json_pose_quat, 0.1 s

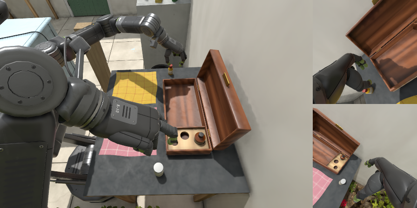R 478 -219 358, 0 0 -100, 100 0 0, 96, tips 15 -12 123, 24 105 124, 6 106 125, -10 40 66, -22 38 60. L 600 284 140, 4 0 -100, -99 9 -4, 42, tips 15 -19 124, 24 -75 125, 6 -75 125, -10 -40 66, -22 -39 60. Base. Camera 518 -359 670, -2 59 -81, 100 -1 -4
{"right": {"position": [0.478, -0.219, 0.358], "rotation": [0.001, -0.707, -0.707, 0.001], "gripper": 0.096, "thumb": [0.015, -0.012, 0.123], "index": [0.024, 0.105, 0.124], "middle": [0.006, 0.106, 0.125], "ring": [-0.010, 0.040, 0.066], "little": [-0.022, 0.038, 0.060]}, "left": {"position": [0.600, 0.284, 0.140], "rotation": [0.017, -0.674, 0.738, -0.014], "gripper": 0.042, "thumb": [0.015, -0.019, 0.124], "index": [0.024, -0.075, 0.125], "middle": [0.006, -0.075, 0.125], "ring": [-0.010, -0.040, 0.066], "little": [-0.022, -0.039, 0.060]}, "base": [0.000, 0.000, 0.000]}

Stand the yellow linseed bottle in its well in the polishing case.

{"right": {"position": [0.479, -0.219, 0.357], "index": [0.024, 0.106, 0.124], "middle": [0.005, 0.106, 0.125], "ring": [-0.010, 0.041, 0.066], "little": [-0.021, 0.038, 0.060]}, "left": {"position": [0.590, 0.334, 0.135], "rotation": [0.013, -0.701, 0.713, -0.013], "thumb": [0.015, -0.018, 0.124], "index": [0.024, -0.076, 0.125], "little": [-0.021, -0.039, 0.060]}}
